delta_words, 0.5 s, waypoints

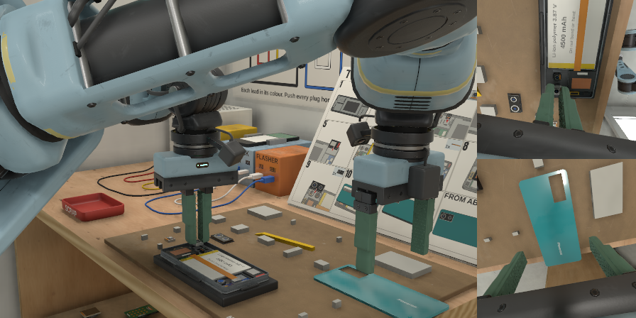R 187 253 644, -1 100 0, 80 1 60, 92. L -60 277 779, 0 100 -1, -90 0 -43, 9. Base. Camera 1122, 0 21 98, 100 0 0

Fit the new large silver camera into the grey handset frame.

R right 0 L down 4 tipaway 0 open 4 B500500500
